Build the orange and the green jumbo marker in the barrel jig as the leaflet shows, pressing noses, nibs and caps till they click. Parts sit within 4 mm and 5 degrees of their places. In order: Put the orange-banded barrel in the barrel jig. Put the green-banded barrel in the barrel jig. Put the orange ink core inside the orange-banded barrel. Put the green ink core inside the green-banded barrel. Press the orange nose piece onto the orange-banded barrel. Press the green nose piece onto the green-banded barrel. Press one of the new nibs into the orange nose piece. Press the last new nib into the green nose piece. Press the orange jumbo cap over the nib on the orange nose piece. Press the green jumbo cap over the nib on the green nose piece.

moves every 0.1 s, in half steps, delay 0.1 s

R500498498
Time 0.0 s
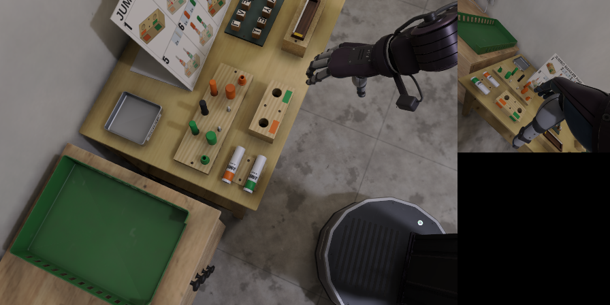C576 R545656323500600500405500531081t513490603i518589604m503590605r489590602l476588586e628616346

B504500498
B516502494
B531503488
B544504483
R488506500 B553505480
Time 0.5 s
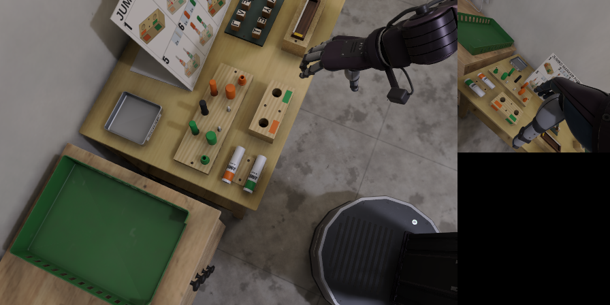C576 R540656327500600500406500533081t513490603i518589604m503590605r489590602l476588586e624616348

B556506479
B555505479
B548504481
B537504486
B523503491
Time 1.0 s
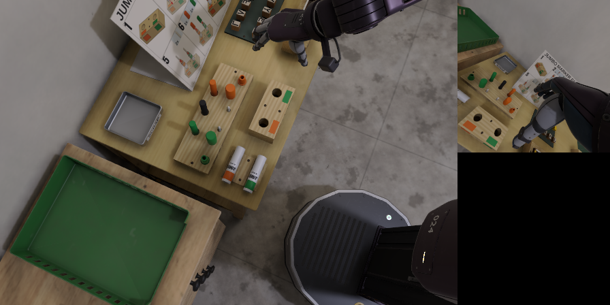C576 R518657342500600499408501540081t513490603i518589604m503590605r489590602l476588586e605616356

hold
hold
hold
hold
hold
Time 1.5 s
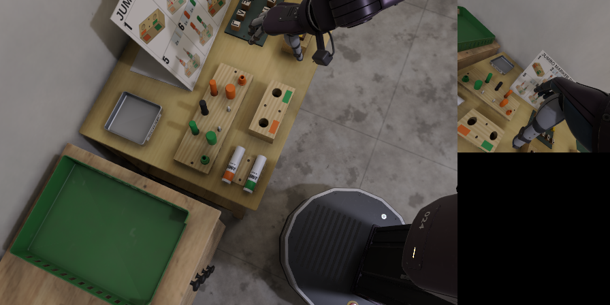C576 R517656343500600500409500541081t513490603i518589604m503590605r489590602l476588586e602616358

hold
hold
hold
hold
Rr500497501
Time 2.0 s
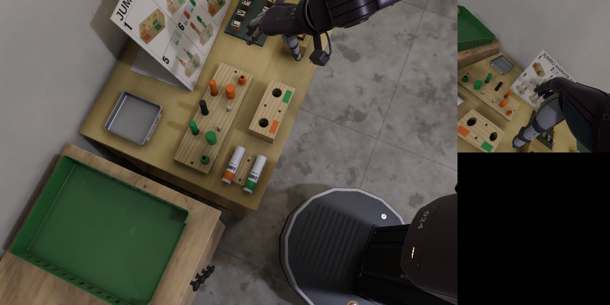C576 R516656343500600500409500541081t513490603i518589604m503590605r489590602l476588586e601616358

Ri501500500m501500500r500480500l501490505
Ri502500500r501451484l504464503
Rm502500500r502448462l506446484
Rr502465456l505456462
Rr501489470l502479462
hold
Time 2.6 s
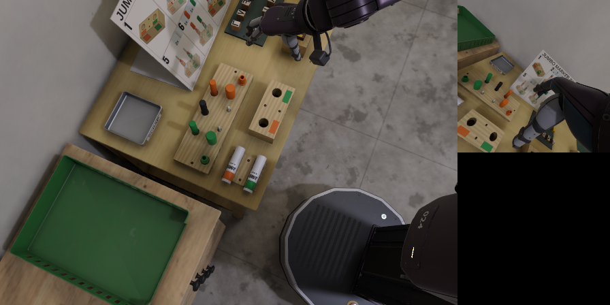C576 R516656343500600500409500541081t513490603i520589604m505590605r491534570l482535574e601616358

Rl500501493
R499498494r500500498l500501497
R492490486502500498500
R483480471505500497500t500508501i500490501m500492500r500501497
R469468446509500495500t500512501i500485501m500488500e451454475
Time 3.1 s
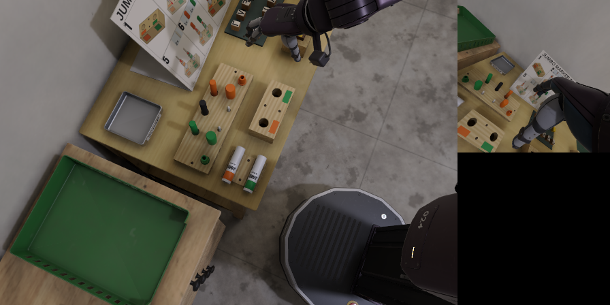C576 R516656342501600500409500541081t513489603i520589604m505590605r491533558l482533550e600615358

R458462426513500496500t500513501m500488500e435430456
R450458412515500495500t500512500i500489500m500488500e424412436
R447458408515500495500t500512500i500489500m500488500e423412420
R445458405515500495500t500511500i500495500m500488500e423416405
R445460405515500495500t500506500i500495500m500495500e426430398
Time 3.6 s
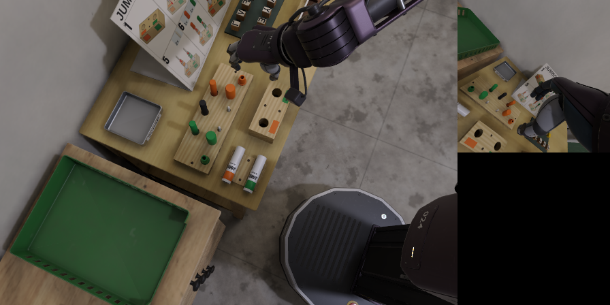C576 R505647325505599511409500541052t513507605i520570606m505572605r491534556l482533550e583597345

R445460405515500495500t500501500i500499500e432440391
R447462406515500495500t501512498i500492499m500495498r500500499l501500499e434454387
R449466408515500495500t500501500i500499500m500498500r500499500l501500500e442464387
R455472417513500494500t501515497i500492499m500491498r500500498l501500499e450480400
R467482442509500497500t499496501i500502501m500501501r501500500l500500501e463494431
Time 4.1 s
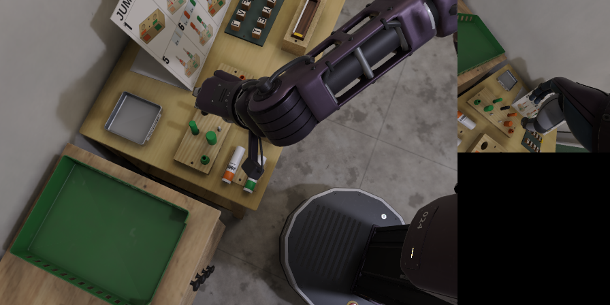C576 R491637302511597524409500541032t513518604i520562605m505564604r491534555l482533550e566583317

R480492464504500499500i500502500
R491498484r500500501l500500501
hold
hold
R502498498
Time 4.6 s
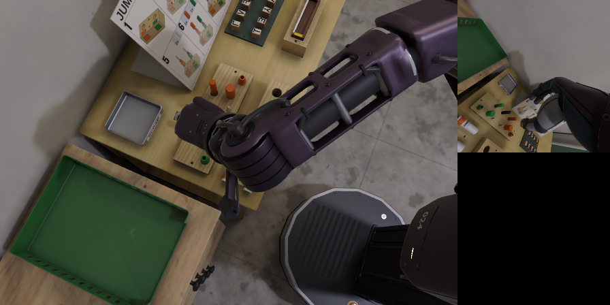C576 R486635293513595528409500542037t512515605i520564605m505564605r492534555l482533550e560583306

hold
hold
R503498496
hold
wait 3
R500504498
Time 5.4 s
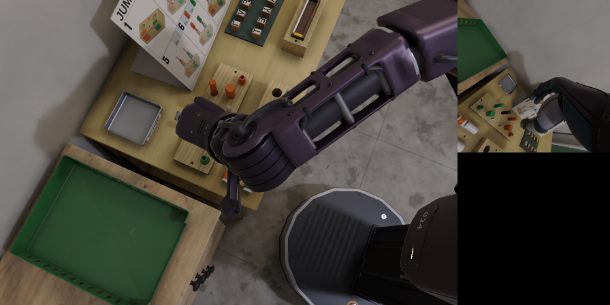C576 R486634293513595528409500541037t512514605i520565605m505564605r492534556l482533550e560583307

R500514498e500516500
R500526498e500528498
R500534498e500538498
R500542498e500542500
R502550498e498546502
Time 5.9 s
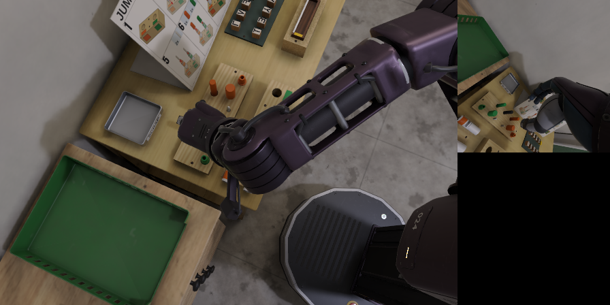C576 R486640293513595528409500542038t512514605i520565605m505564605r492534556l482533550e560587306

R502556498e498546502
R500550498e498546502
R501544496e498544500
R501542496e500544500
R502540498e500544498
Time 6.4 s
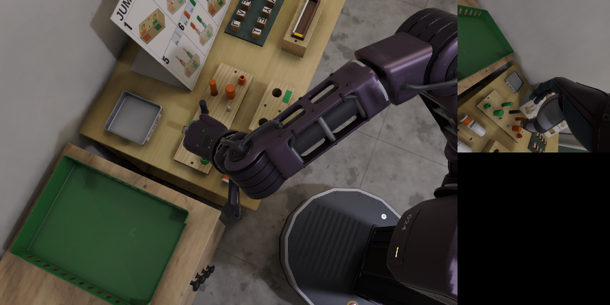C576 R486653293513595528409500542038t512514605i520565605m505564605r492534556l482533550e560599307

R500544498e500544500
R500542498e500544500
R500542498e500544500
R502542498e500544500
R502544498e500544500
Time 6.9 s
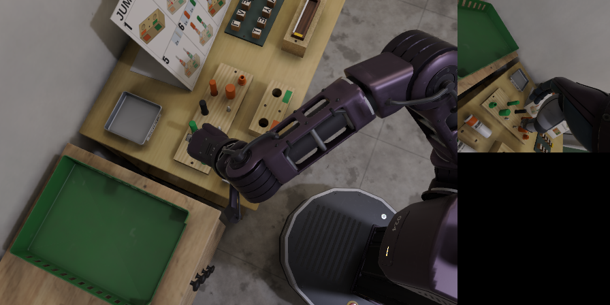C576 R486665293513595528409500541038t512514605i520565605m505564605r492534556l482533550e560610307

R500542498e500544500
R500542498e500544500
R501544496e500544500
R500542498e500544500
R500540498e500544500
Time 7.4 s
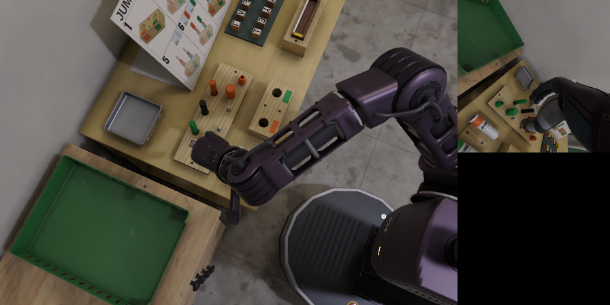C576 R486676293513595528409500541038t512514605i520565605m505564605r492534556l482533550e560622307

R500544498e500544500
R502542498e500542500
R502542498e500542500
R500540498e500542500
R500540498e500542498
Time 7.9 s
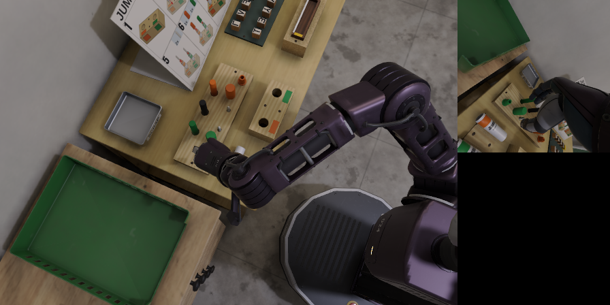C576 R486687293513595528409500542038t512514605i520565605m505564605r492534556l482533550e560633307

R500540498e500542498
R500536498e500542498
R500528498e502538498
R500518498e502526498
Re500512500
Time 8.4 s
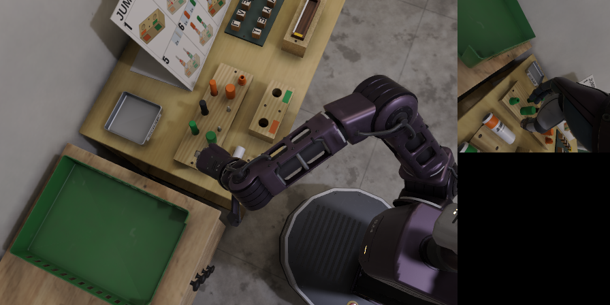C576 R486696293513595528409500541038t512514605i520565605m505564605r492534556l482533550e560643307

hold
hold
R502502498
hold
hold
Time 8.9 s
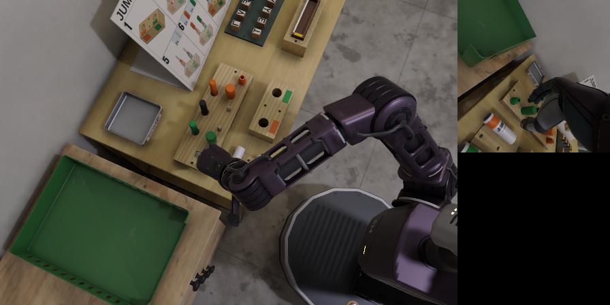C576 R486697293513595528409500541038t512514605i520565605m505564605r492534556l482533550e560645307

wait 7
R500502498
hold
hold
hold
R503510496502498500500
R505524495
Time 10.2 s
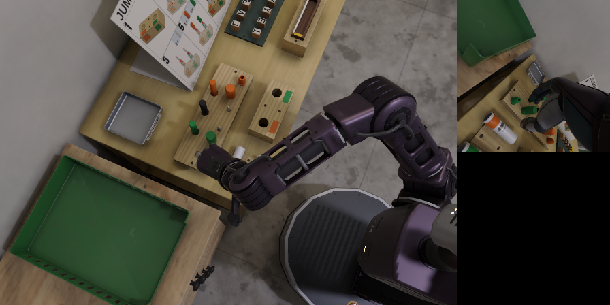C576 R486697293513595528409500541038t512514605i520565605m505564605r492534556l482533550e560645307

R511548494
R515566493
R518576491500498500500
R518576491e488512500
R513566494e487510496
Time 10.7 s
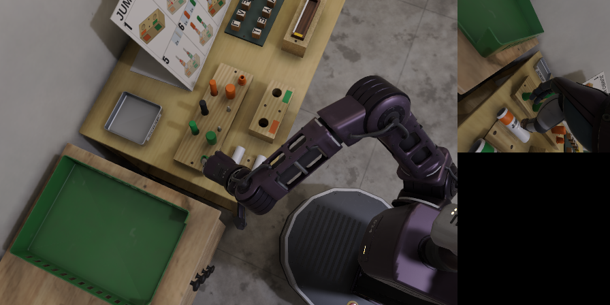C576 R489710292512595529408500540038t512514605i520565605m505564605r492534556l482533550e558647308

R509552495
R505540497
R500530498e486518510
R500516498
hold
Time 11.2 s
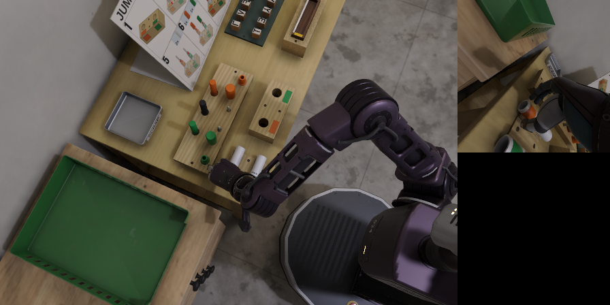C576 R491723291512595529408500540038t512514605i520565605m505564605r492534556l482533550e555650308

hold
hold
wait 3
Rt500507500i500495500m500495500
hold
Rt500507500m500495500
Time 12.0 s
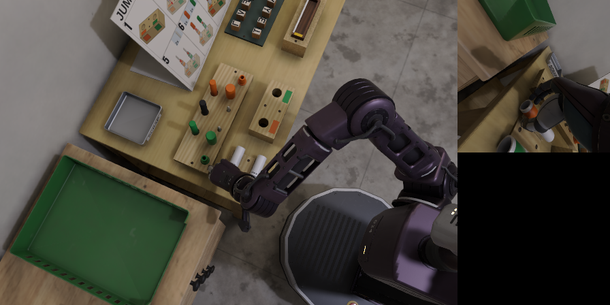C576 R491724291512595529408500540033t512517605i520562605m505562605r492534556l482533550e554651309

Rt500506500i500495500m500495500
Rt500501500i500496500m500495500
Ri500495500m500495500
R500500498i500495500m500495500
Ri500495500m500495500
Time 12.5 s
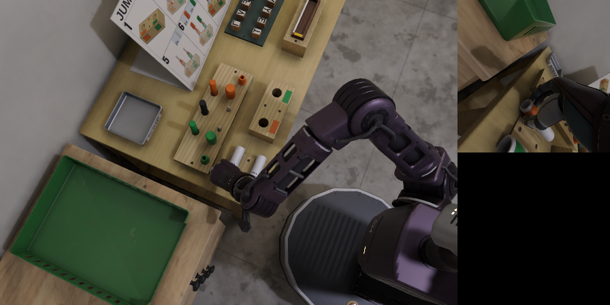C576 R491723291512595529408500540023t512520605i520556605m505555605r492534556l482533550e554651309

Ri500501500m500497500
Rt501509498i500498499m500498499r500500499l500500499
Rt501511497i500497499m500498498r500500498l500500498
R502498498t501512497i499494499m500496498
Rt501511498i499494499m500494498r500500498l501500498
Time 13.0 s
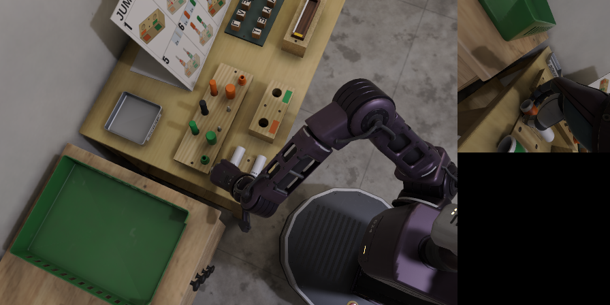C576 R491723291512595529408500540020t512522604i520555605m505554605r492534554l482533549e554651309

R500492498t501511497i499493498m499492497r500500498l501500498
R500482498496498501500t501512497r500500498
R502468502487498504500t501514496m499492497r500500498l500500498
R505458507476498508500t501516496i499494498m500492497r500500498l500500498
R508450510469500513500t501514496i499495498m500493497r500500498
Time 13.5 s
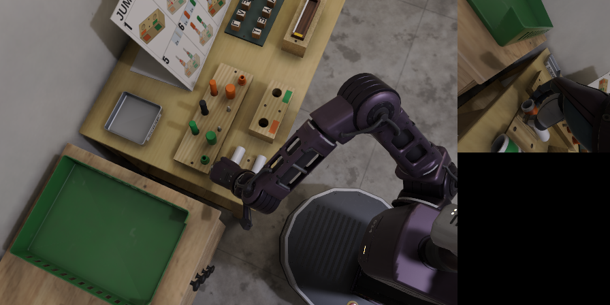C576 R491719291510597523408500539018t513522604i520553605m505553605r492534551l482533546e557650311

R510448512465500514500t501511497i499496499m500494498r500500498l500500498
R511448516465498514500r500500498
R513452520465498512500t500511497r500501498l500501498
R514454523465498512500
R516458525465498512500e557516561
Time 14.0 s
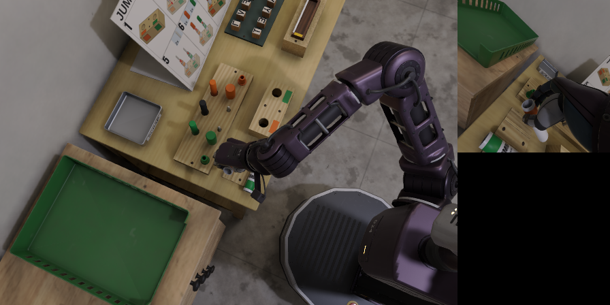C576 R494706295498600493407501538018t513523604i519554605m505554606r492534548l482534544e569650327

R520460528465498514500
R521462530465500514500m500493497r500501499l500501499
R523464532465498512500
R522468536465498512500
R524470537465498512500
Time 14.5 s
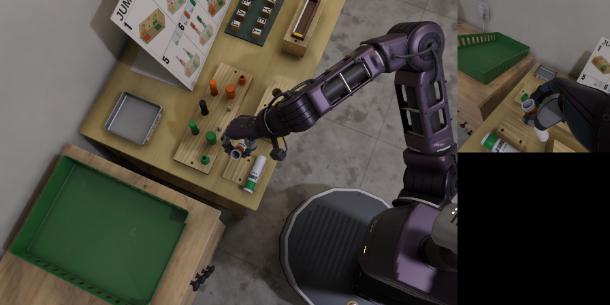C576 R498696302487592463407501536018t513523604i519553605m505553605r492535547l482535543e584657343

R526474539463498512500
R526478539465498512500
R526482539465498514500
R528484539465498514500
R527486541465498512500
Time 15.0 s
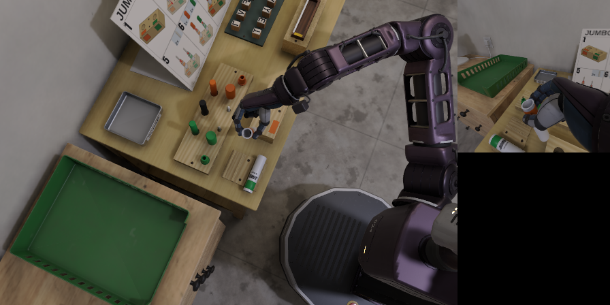C576 R505690312477573436406501534018t512522604i519553605m505553605r492535547l482535543e597670354

R527490541465498512500
R527496543465500512500
R529506544463498512500
R528514539465498512500
R521522532469498513500
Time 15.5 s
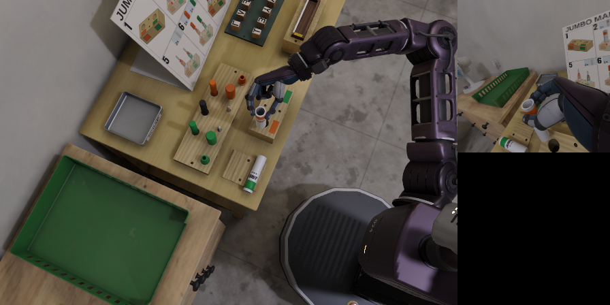C576 R512688323472547417406501533018t512522604i519553605m505553605r492535547l482535543e609685360

R513526518476500510500
R505522507485500505500t499511497i500496499r499501500
R502512500
hold
hold
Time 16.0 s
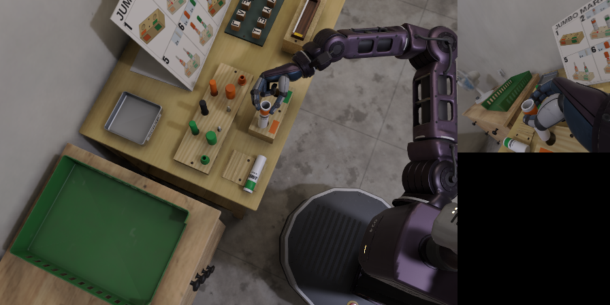C576 R514692326469532411405500533018t512522604i520553605m505553605r491536547l482535542e615694361

hold
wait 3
R501500494509500497500
R501502492519500497500
R501506492519500497500e498484498
R501514494513500498500
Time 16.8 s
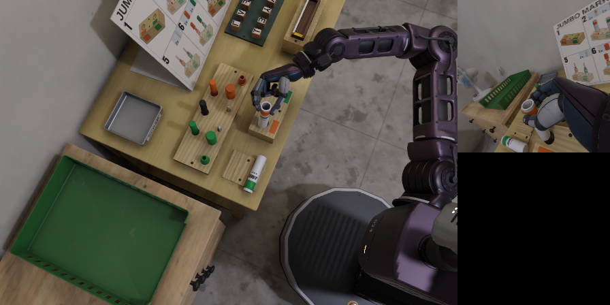C576 R514693326470538413405499532018t511522604i520553605m505553605r491536547l482535542e615693361

R501520496506500499500
R500528498502500498500
R500534498
R500538498
R500536498t501511498
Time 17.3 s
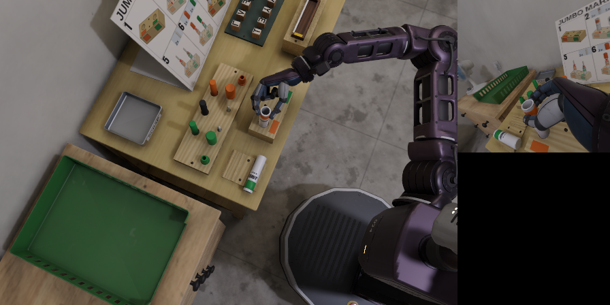C576 R514699325470544415405498532018t511522604i520553605m505553605r491536547l482535542e615693361

R500528498
R500516498
hold
hold
Rt500509498i499497499m500495498
